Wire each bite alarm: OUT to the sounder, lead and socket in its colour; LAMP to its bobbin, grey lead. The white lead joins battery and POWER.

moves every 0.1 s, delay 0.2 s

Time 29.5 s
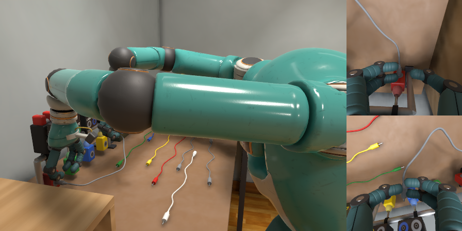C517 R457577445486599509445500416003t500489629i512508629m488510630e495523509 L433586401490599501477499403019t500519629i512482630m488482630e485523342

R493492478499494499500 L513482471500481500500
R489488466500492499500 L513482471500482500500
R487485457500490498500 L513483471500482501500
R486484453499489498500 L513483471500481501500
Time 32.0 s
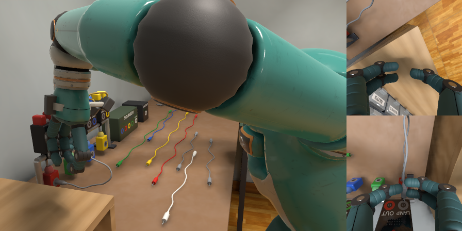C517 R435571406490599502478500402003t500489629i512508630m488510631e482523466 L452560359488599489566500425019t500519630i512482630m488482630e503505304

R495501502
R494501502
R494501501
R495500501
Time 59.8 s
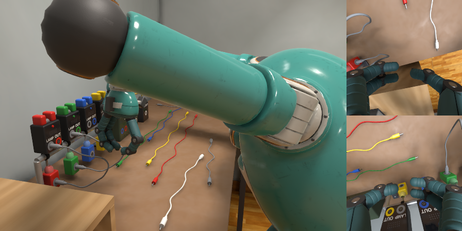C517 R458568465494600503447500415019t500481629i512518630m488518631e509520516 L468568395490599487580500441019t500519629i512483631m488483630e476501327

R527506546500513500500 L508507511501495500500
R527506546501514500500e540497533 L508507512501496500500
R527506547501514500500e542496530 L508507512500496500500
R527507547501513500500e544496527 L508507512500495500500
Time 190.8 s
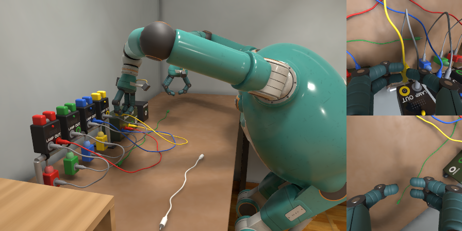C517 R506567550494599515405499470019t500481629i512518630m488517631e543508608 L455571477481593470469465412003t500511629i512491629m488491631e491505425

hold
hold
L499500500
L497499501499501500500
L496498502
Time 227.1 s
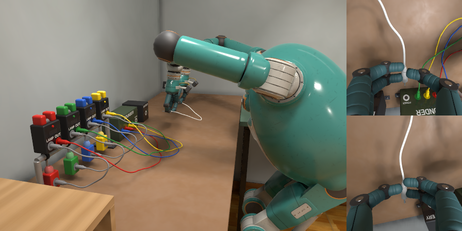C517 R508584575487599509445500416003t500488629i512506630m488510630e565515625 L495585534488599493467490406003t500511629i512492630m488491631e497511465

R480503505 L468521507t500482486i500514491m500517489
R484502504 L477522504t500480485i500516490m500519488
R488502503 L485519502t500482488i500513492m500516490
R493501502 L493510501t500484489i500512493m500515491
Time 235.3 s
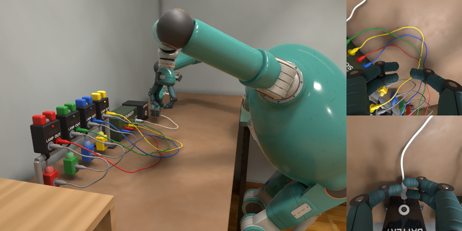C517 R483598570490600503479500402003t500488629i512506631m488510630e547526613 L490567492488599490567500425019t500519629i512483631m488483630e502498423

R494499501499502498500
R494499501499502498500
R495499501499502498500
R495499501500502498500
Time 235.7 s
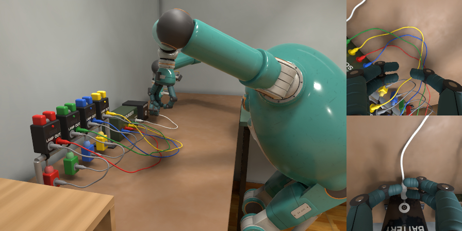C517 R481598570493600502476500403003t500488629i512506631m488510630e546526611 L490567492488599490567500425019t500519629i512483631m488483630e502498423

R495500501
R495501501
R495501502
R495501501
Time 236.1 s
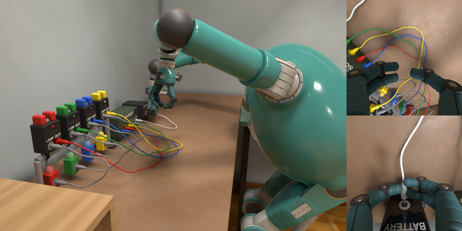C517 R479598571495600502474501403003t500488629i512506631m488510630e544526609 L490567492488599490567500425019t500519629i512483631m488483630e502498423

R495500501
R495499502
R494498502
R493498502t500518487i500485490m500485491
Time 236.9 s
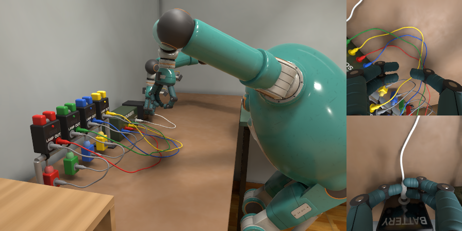C517 R475598571496600502474501403003t500488630i512507631m488509630e542527607 L490567492488599490567500425019t500519629i512483631m488483630e502498423

R488499504i500481487
R489500503
hold
hold
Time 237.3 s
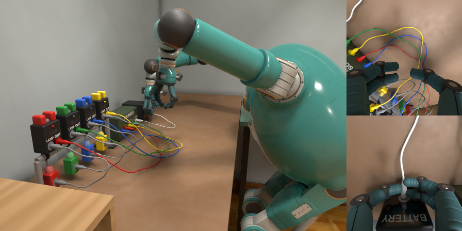C517 R475597572497600502474501403003t500488630i512507631m488509631e541528606 L491567492488599490567500425019t500519629i512483631m488483630e502498423

R495500502500500501500i500482488m500482488 L498500499
R500500501500500500500t500515488i500489492m500488492e501495501 L499498497
R500500500t500502496i500502497m500500497 L500496496
R500500500t500494499i500510500m500507500 L501495495
Rt500493500i500511500m500509500 L502494495
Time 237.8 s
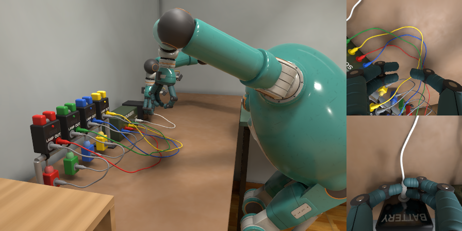C517 R474597572497600502474501403003t500488630i512507631m488509631e541527606 L490567491488599490567500425019t500519629i512483631m488483630e502498423

R501498500t500492501i500510501m500509501 L502494495
R505488499t500496501i500505501m500504501 L502494494
R512476498t500499500i500501500m500501500 L502493493
R523467497m500499500 L502492493
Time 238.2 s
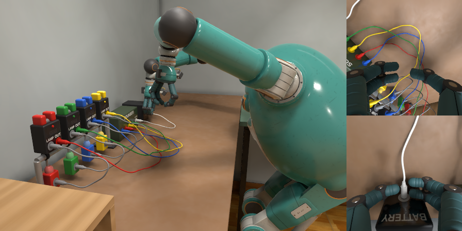C517 R475597572497600502474501403017t500482629i512516630m488517630e541526606 L491564489488599490567500425019t500519629i512483631m488483630e503497420

R534463497t500501500 L503491492
R541463498 L503492492
R543464499e528477520 L503492492
R544465499e529476518 L502492493
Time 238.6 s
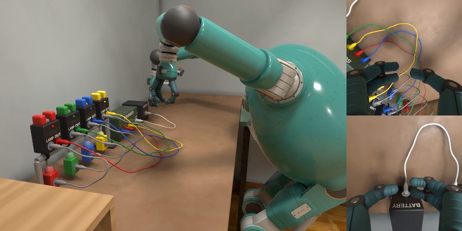C517 R484584571496600502474501403020t500481629i512518630m488518631e547519612 L492561486488599490567500425019t500519629i512483631m488483630e505497417

R545465499 L502493494
R545465499 L502494494
R543466499499500499500 L502495494
R538470499 L501494495
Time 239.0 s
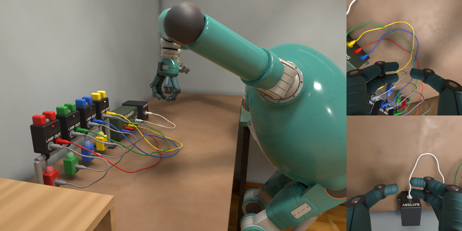C517 R502569570496600502474501403019t500481629i512518630m488518631e560510620 L493558483488599490567500425019t500519629i512483631m488483630e507495414

R530476499 L501495496
R517487499
L500499499
R500500500
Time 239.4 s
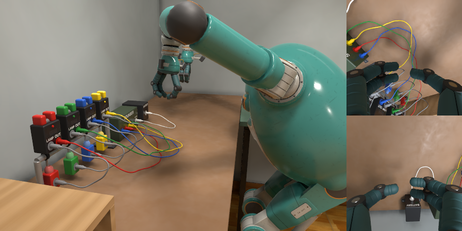C517 R518556569496600501474500403019t500481629i512518630m488518631e570505624 L493555481488599490567500425019t500519629i512483631m488483630e508495412

hold
hold
hold
hold
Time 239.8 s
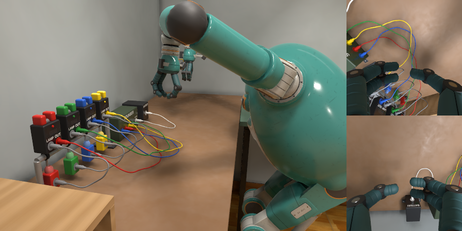C517 R519555569496600501474500403019t500481629i512518630m488518631e571505624 L493555480488599490567500425019t500519629i512483631m488483630e508495411

hold
hold
hold
hold
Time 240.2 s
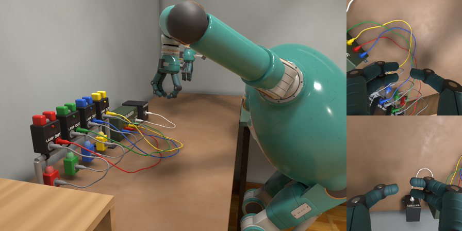C517 R519555569496600501474500403019t500481629i512518630m488518631e571505624 L493555480488599490567500425019t500519629i512483631m488483630e508495411

hold
hold
hold
hold
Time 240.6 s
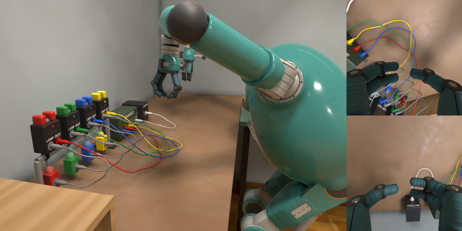C517 R519555569496600501474500403019t500481629i512518630m488518631e571505624 L493555480488599490567500425019t500519629i512483631m488483630e508495411

done
